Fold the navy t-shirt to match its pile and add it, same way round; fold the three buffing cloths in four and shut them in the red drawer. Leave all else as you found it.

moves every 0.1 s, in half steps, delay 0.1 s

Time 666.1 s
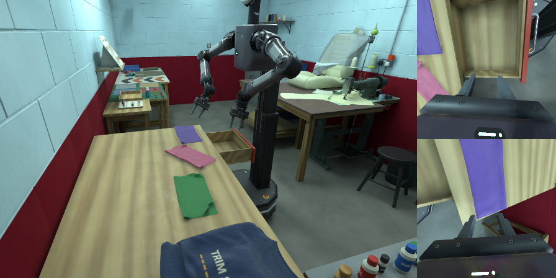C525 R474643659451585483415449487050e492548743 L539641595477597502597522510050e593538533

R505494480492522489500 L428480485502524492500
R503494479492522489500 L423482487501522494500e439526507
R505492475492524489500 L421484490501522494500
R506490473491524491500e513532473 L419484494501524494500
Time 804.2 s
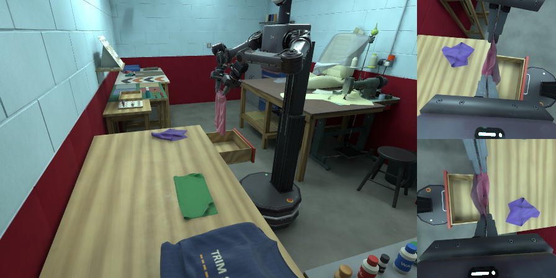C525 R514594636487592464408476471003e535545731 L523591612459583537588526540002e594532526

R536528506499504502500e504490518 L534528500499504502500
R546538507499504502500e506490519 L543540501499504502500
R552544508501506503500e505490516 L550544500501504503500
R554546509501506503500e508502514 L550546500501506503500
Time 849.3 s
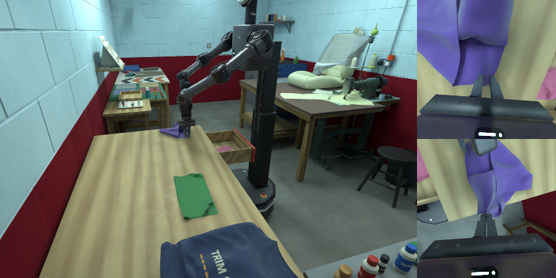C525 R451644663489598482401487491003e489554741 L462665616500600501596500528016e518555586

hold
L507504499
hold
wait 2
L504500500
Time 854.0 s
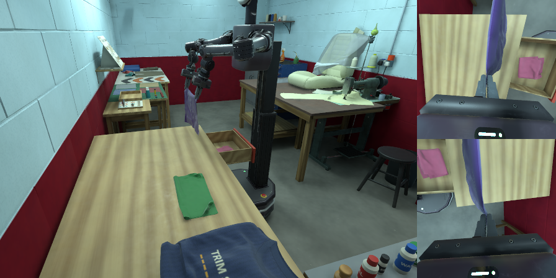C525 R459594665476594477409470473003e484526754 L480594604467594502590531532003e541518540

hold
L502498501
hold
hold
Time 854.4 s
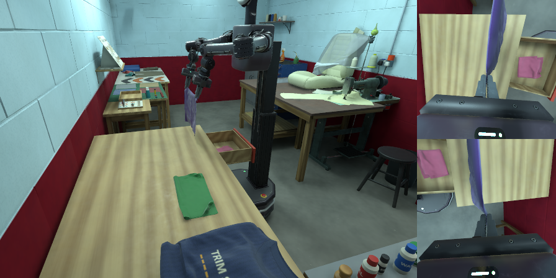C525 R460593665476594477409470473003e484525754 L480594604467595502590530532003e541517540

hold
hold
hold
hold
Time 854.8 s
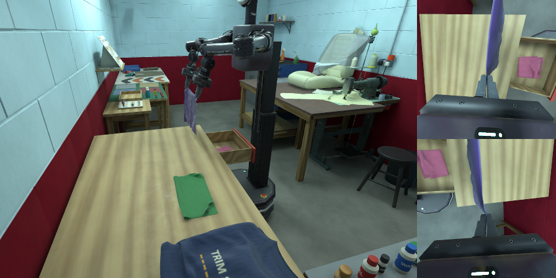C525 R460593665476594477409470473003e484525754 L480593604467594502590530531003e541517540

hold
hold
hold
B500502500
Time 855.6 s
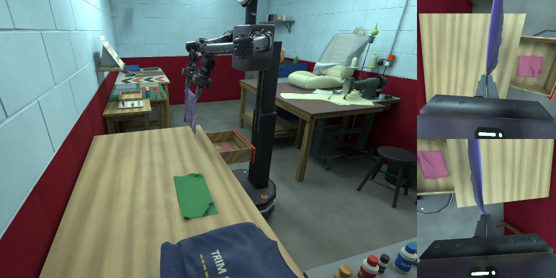C525 R461593664476594476409470473003e486525752 L481593602468595502590530531003e542517538

B493534495
B492540494
B491544493
L502500501 B490549492
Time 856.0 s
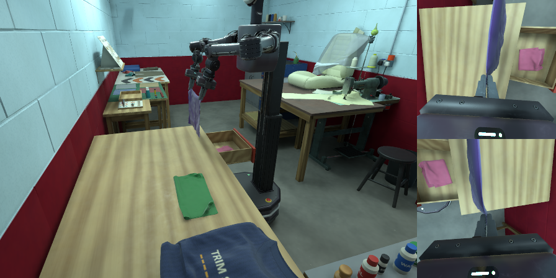C525 R468593652475594477408469474003e494525740 L487593590466594503590531530003e547517525

B489553491
B489557490
B488560490
B487562490
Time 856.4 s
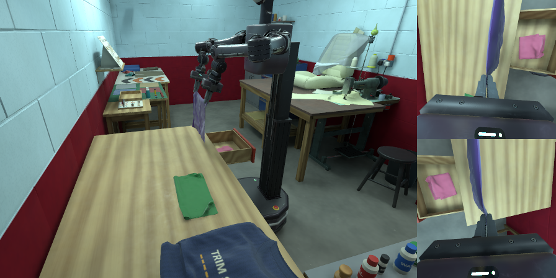C525 R478593634475594478408470477003e507525722 L496593572467594504591531527003e554517505

B487564490
R503498499 B488565489
B488564489
B487563490
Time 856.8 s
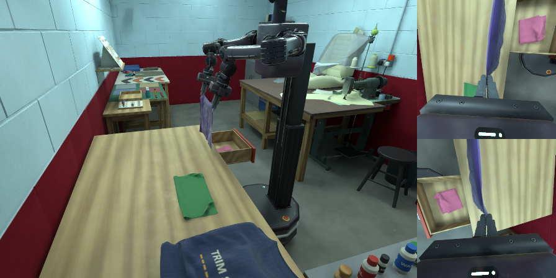C525 R491593611474594479407469480003e522525698 L506593548467594505592531524003e562517480

B487561490
B488559490
B489556491
B490552491
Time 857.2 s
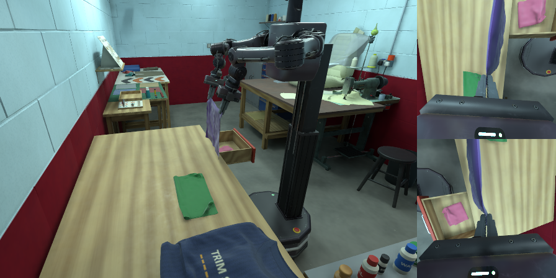C525 R502593589473594480406470483003e535525675 L515593526467594506593531521003e569517456

B490548492
B491543493
B492538494
B494532495
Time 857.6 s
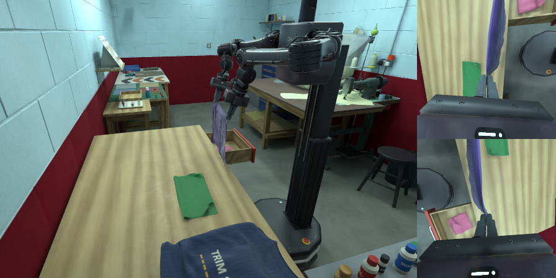C525 R510593571473594480406470485003e546525656 L522594507467594507593531519003e574517437

B495525496
L500498504 B496519497
B497512497
B499506499
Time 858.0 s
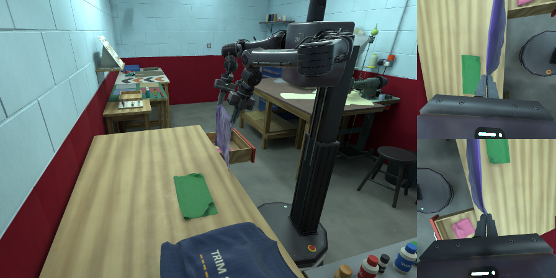C525 R514593561472594481406470486003e551525646 L525594497467594508593531518003e576517426

hold
hold
hold
hold
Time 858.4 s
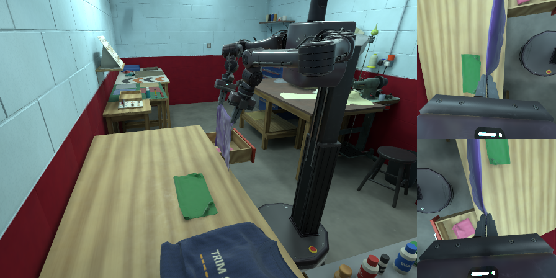C525 R514593561472594480406470487003e552525645 L525593497467594507593531518003e576517425

hold
hold
R501498503500498500500 L505498504500498500500
R499498508500496500500e502490505 L507498511500496500500
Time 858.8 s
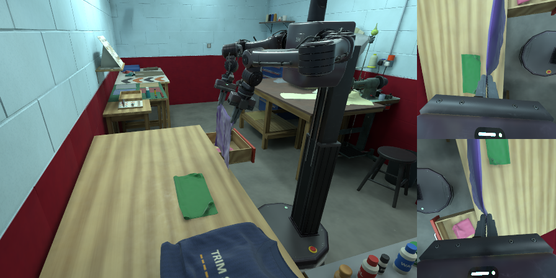C525 R514593560472594480406470487003e552525645 L525593497467594508593531518003e576517425

R496500516500494500500e507484511 L512498519500494500500e481490517
R494498521500490500500e513486517 L518498528500492500500e472478524
R492498529500486500500e520490522 L521498535500488500500e462474533
R491500531499484502500 L525500541500484500500e456472544
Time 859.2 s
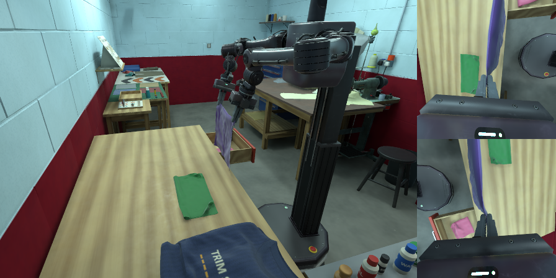C525 R513593563474594479406470482003e554523648 L527593500467594506592531522003e572515428

R491500531499484502500 L527500542500482500500e451470552
R491500531500484500500 L528500540500482500500e453472557
R492500527500484500500 L529500538500484500500e460470556
R496500522500484500500 L527500537500484500500e462466563
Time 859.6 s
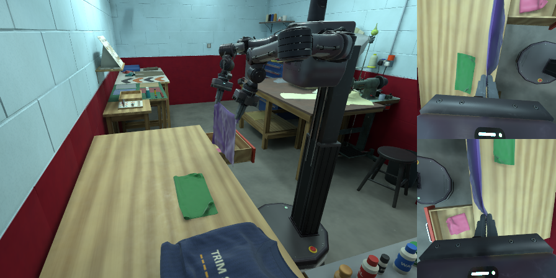C525 R511593570476594476409469470003e559521653 L533594509466594502589531534003e563508438

R497500520500484500500 L529500536500484500500e465466566
R497502520500486500500 L531502537500486500500e468472569
R498506518500486500500 L531506537500486500500e473474569
R498508518502486501500 L531508537500486500500e476474570
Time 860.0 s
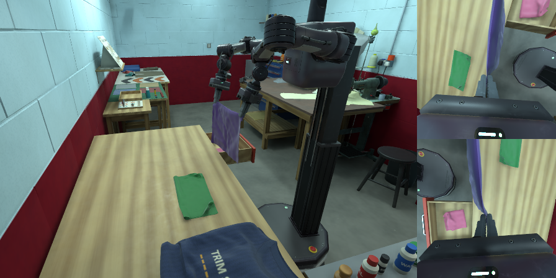C525 R509594575479594473414470460003e563521656 L539594518466594498584531544003e555501453

R499510515502486501500 L528510534500486500500e482478568
R500510511499488502500 L526510529502486501500e486492561
R501512509500488500500 L523512519502488501500
R500514504500488500500 L517514513500488500500
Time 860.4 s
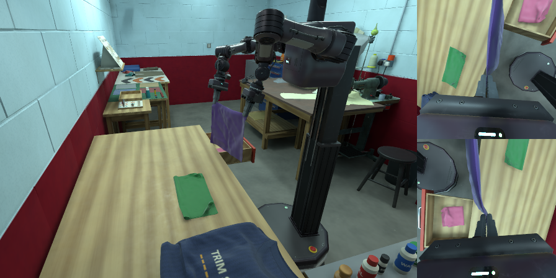C525 R508596579482594471418469451003e565521657 L544597526467594494579531553003e550497468

R499516497500492500500 L506518502500492500500
R496520492500496500500 L496522494500496500500
R490526488 L490526488
R486530486 L486528486
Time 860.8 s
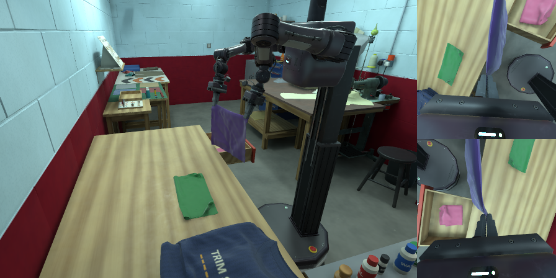C525 R507601579484594470422469446003e564522657 L545601527467594492576531557003e549500472

R482528485 L483528483
R481526482 L479526482
R478524479 L478524479
R475522476 L476524478
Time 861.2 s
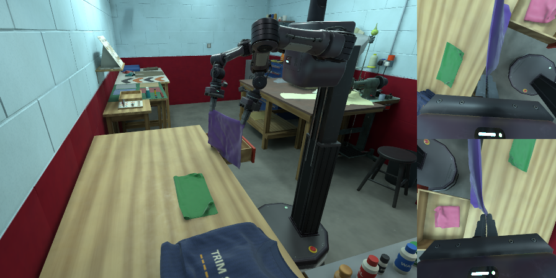C525 R503607576484594470422470446003e560525653 L541607524467594492576531557003e549504469

R471522474 L473524475
R471524474 L471526474
R471526474 L469526474e506506479
R469526474 L469526474
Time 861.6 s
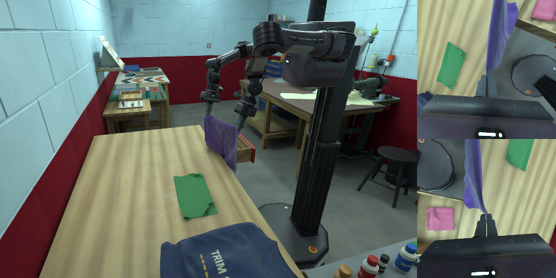C525 R496613571484594470422470446003e554528647 L534613519467594492576531557003e550506464

R469526474 L469526474
R467526473 L469528474
R467528473 L467530473
R469530474 L469532474
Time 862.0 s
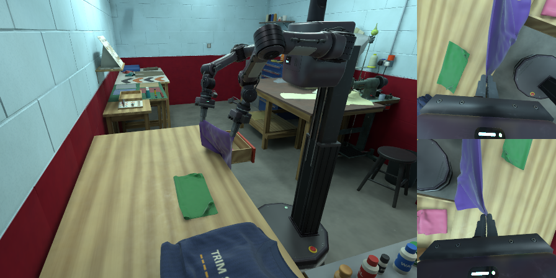C525 R489619566484594470422470446003e548532639 L527619514467594492576531557003e551509460

R470532476 L469532474e507528481
R472530477 L470530476e508534479
R476526478 L477526481e504528482
R483520483 L483522483e503518492
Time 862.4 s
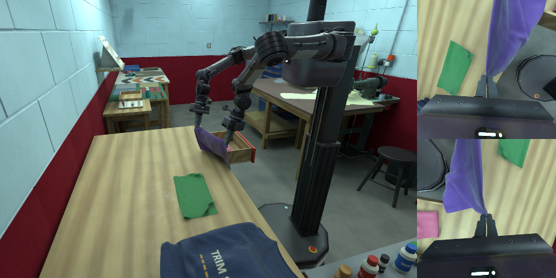C525 R481627560484594470422470446003e544535629 L519627508467594492576531557003e552514456

R489512490 L489514490
R495508496 L496508494
R499502497 L499502497
hold
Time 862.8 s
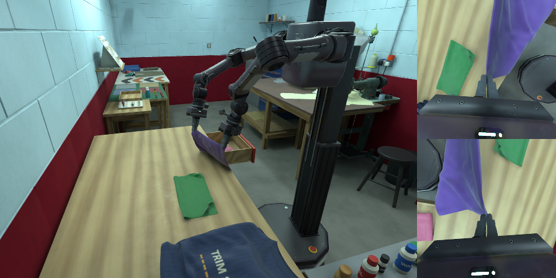C525 R478630558484594470422470446003e542537624 L516631506467594492576531558003e553517455

hold
hold
hold
hold
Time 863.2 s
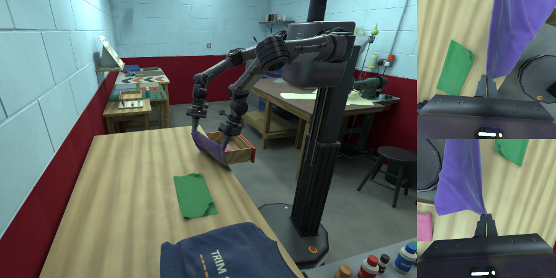C525 R478631558484594470422470446003e542537624 L516631506467594492576531558003e553517455

hold
hold
hold
R498498495 L497498497
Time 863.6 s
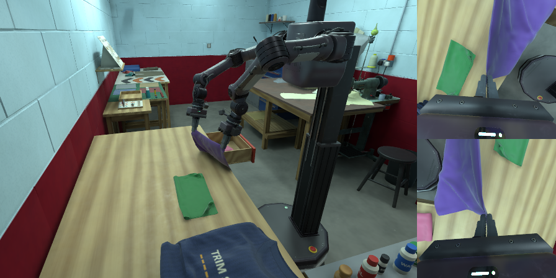C525 R478631558484594470422470446003e542537624 L516631505467594492576531558003e553517455

R491498490 L488498491e504510489
R481500482 L479500482e509518480
R472502479 L473504475
R469500474 L468502476
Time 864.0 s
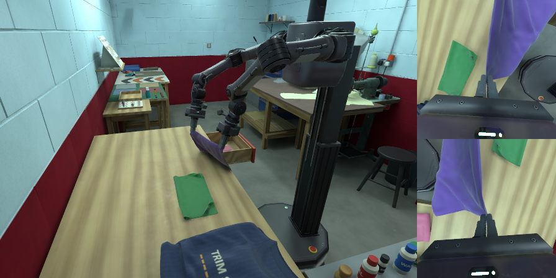C525 R475631556484594470422470446003e541538620 L513631504467594492576531557003e554519453

R468500476 L467500475
R470500476 L468500476
R472500479 L472502477
R478500484 L479500482
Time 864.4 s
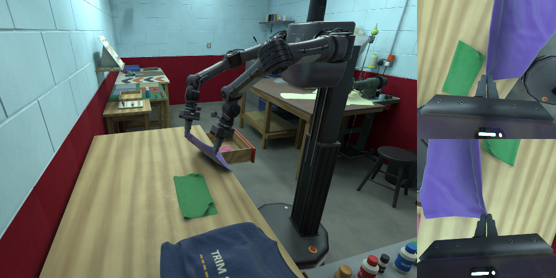C525 R467632550484594470422470446003e537538609 L505632498467594492576531558003e555519451

R487498489 L485500488
R496496494501500503500 L493498495
hold
hold
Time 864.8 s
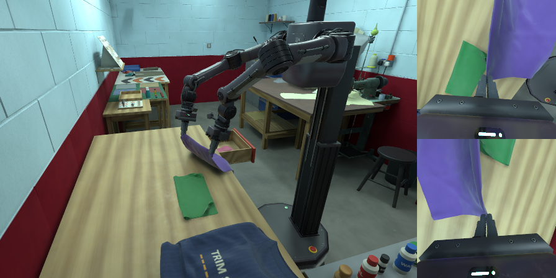C525 R463632547484594471422469446003e536538601 L501632495467594492576531558003e555519450

hold
hold
hold
R506498502
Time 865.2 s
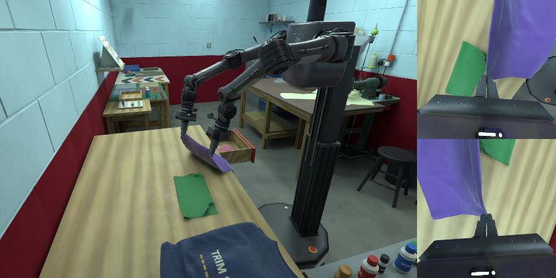C525 R463632547483594471422469446003e536538601 L502632496467594492576531558003e555519450

R508500503 L502500501
hold
L502498501
hold
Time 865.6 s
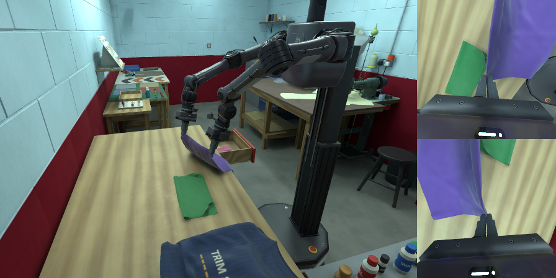C525 R464632548483594471422469446003e537538602 L501632496467594492576531558003e555519450

hold
hold
Re502510484
Re506520483
Re507524481
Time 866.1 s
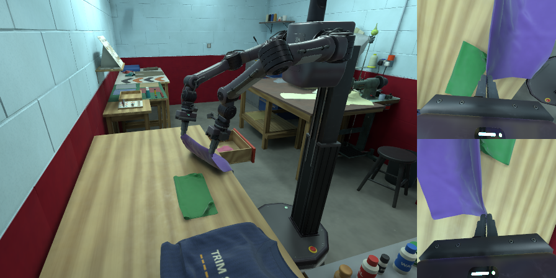C525 R463632548483594471422469446003e537538602 L501632495467594492576531558003e555519450

Re507522481
Re507522481
Re507520481
Re507518481
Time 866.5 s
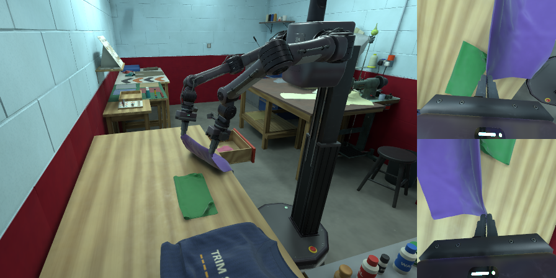C525 R464632548483594471422469446003e539544601 L501632495467594492576531558003e555519450

Re507518481
Re508518484
Re508518484
Re509518482
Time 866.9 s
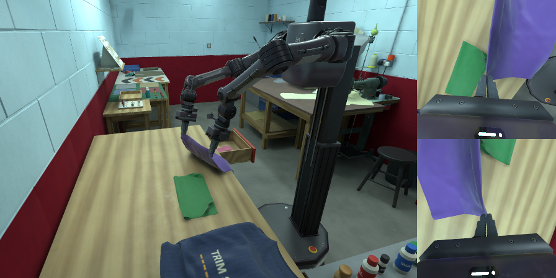C525 R464632548483594471422469446003e541549600 L501632495467594492576531558003e555519450

R504496500e509518482
Re510518484
Re511518483
Re511518483
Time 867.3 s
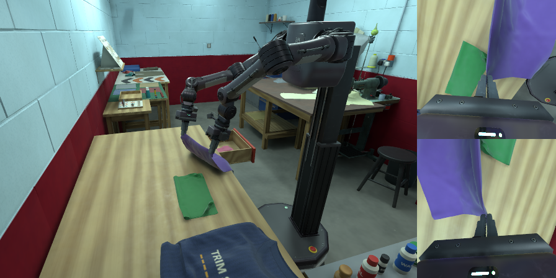C525 R464632548483594471422469446003e544554598 L501632496467594492576531558003e555519451

Re511518483
Re514520480
Re515518478
Re515518478
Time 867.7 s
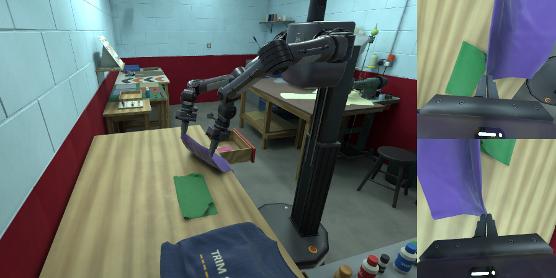C525 R464632548484594471422470446003e548560596 L501632495467594492576531558003e555519450

Re515518476
Re516516474
Re513512475
R503498499500500500500
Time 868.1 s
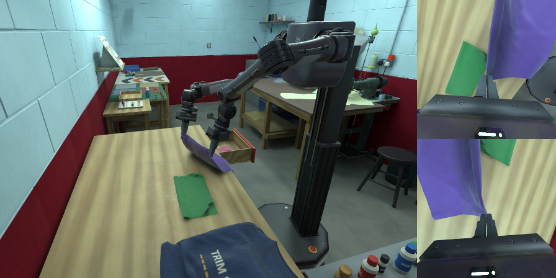C525 R464632548484594471422470446003e553565591 L501632495467594492576531558003e555519451

R499498497500498500500 L501498498500498500500
R493496495 L498498495
R492498493500498500500 L496500494500498500500
R493496491500496500500 L498500495500496500500
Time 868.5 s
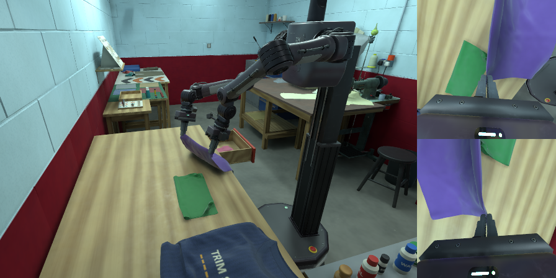C525 R462632547484594470422470445003e553565589 L501632495467594492575531558003e555519451

R496498492 L499502496503496499500
R501508496501498498500 L503510499503498497500
R508520501502498494500 L506520500503500497500
R509530503504500495500 L509530503504500495500
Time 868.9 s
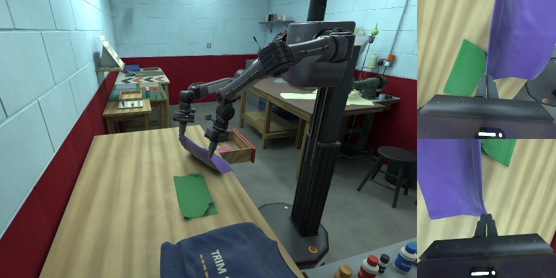C525 R461634545486595471423471443003e550561588 L500634494469595493574529560003e555520450

R513536505506500496500 L509538503504500495500
R516534508507500494500 L512536507505502493500e497524514
R518528509505500493500 L516530508507502494500e494516515
R525522513505500493500 L522526515507500494500e498516510
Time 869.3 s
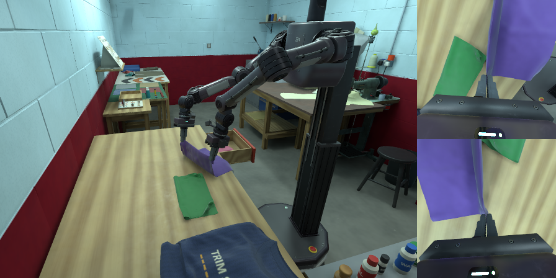C525 R463642546491596474422477442003e547557586 L502642495473596496576523561003e555525452

R533520521507500494500 L530522517505500493500
R540518525507500494500 L535520521505500493500
R542518526505498493500e516524510 L536520524507500494500
R538516525507498492500 L533518525507500492500
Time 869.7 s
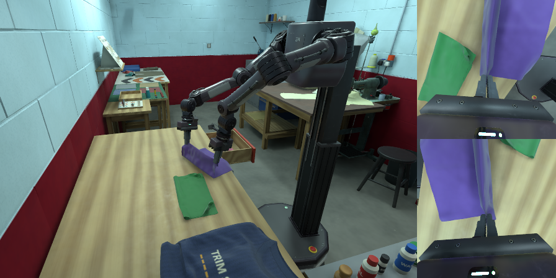C525 R469647550496598479421484441003e548559587 L509647499478598500577517561003e555528453

R536516524510500491500 L532518524509502488500
R534516523512500490500 L530518522507502486500e507530505
R536516524514498486500 L532516522508500484500
R534514523514498486500 L532516522511500483500
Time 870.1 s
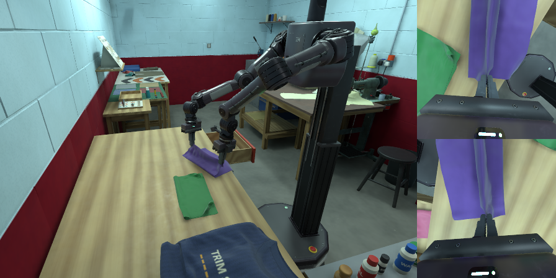C525 R476652556504599486421494439003e551562589 L515652504488599506579506562003e556533453

R530512522515500488500 L528516521510502484500
R529514519512500491500 L525516518507502488500
R526514516509498493500 L522516516504500489500
R521514512508498496500 L517516513503500492500
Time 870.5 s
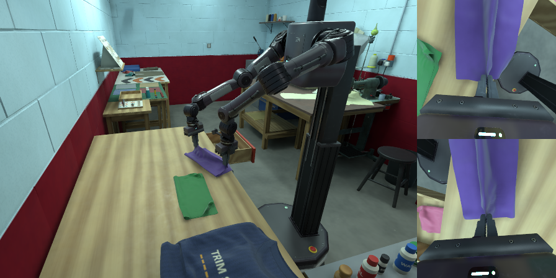C525 R481656560512599496421507439003e549560587 L521656508499599512579493561003e557537455

R516512508507500498500e499498491 L514516509502500494500
R512512507e498496489 L509516505
R508510503e492488486 L504514501
R506506502e491488488 L503510499
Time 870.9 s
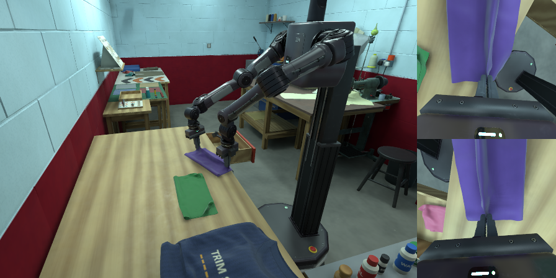C525 R483660561514599500422511439003e549560586 L523659510503599514579490561003e557540457

R508504501e495492490 L503508499
R508500501e499496491
R508498501e500498494 L502502501
Re498498495
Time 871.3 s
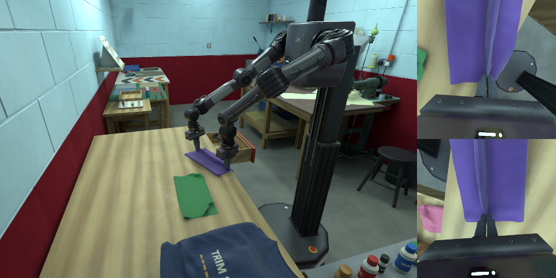C525 R483662561514599499422511439003e549559584 L523661510502599514579490561003e557541458

hold
hold
hold
R509494505499500502500 L506498502497500501500
R511494506499500504500 L509498505495502502500
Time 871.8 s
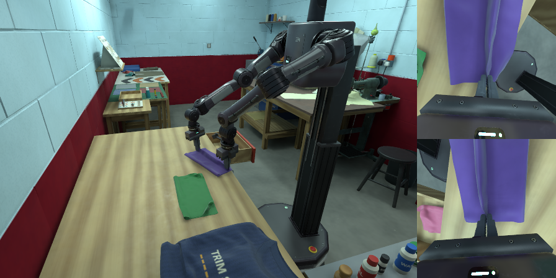C525 R483662561514599499422511439003e549559584 L523661510502599513579490561003e557542459

R514498507497500508500 L512500509494502504500
R514500507497502509500 L512504509492500504500
R512504507498502510500 L509508503490500503500
R506506500498500510500 L506510502490500503500
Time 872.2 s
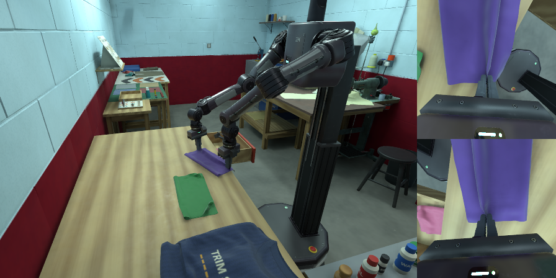C525 R485662563508600498421505439003e556568589 L525662512500600508579495561003e557542460

R504510499499500508500 L504512499492500504500
R503512499498500506500 L501514496493500502500
hold
L500502500
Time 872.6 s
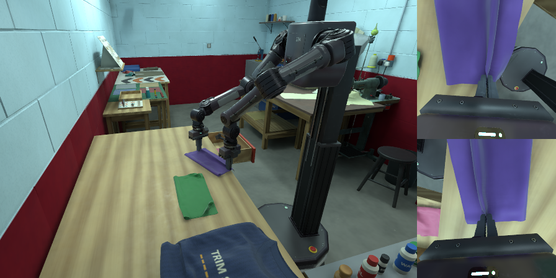C525 R485663562502600497421500439003e560571591 L525664512498600503579500561003e556543464

R506504502 L502500501
hold
hold
R504500500
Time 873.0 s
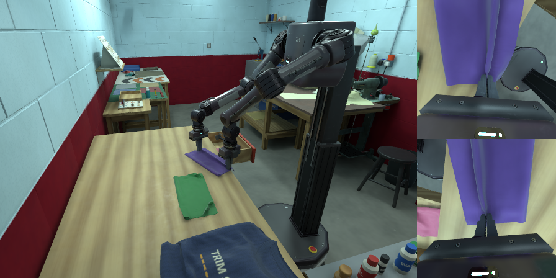C525 R485664562502600497421500439003e560572591 L525664512498600503579500561003e556544464

hold
R504498501
R504498501 L502502501
R504500499500500500500
R503500499500500500510 L502500501500500500510
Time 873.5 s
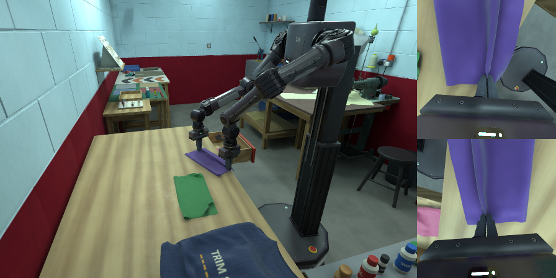C525 R485664563502600497421500439003e561572591 L525665512498600503579500561003e556544464

R503500499500500500508 L502500501500500500508
hold
R504498501
hold
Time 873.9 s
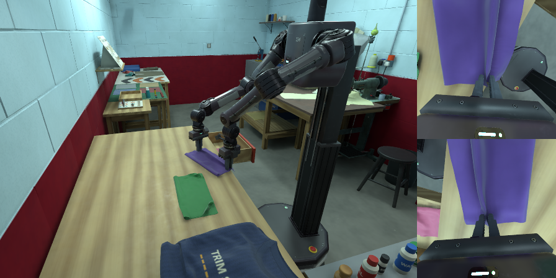C525 R485664562502600497421500439013e560572591 L525665512499600503579500561012e556544465

L503498499
R503498499
hold
R504498499500500500509 L503500499499500502509
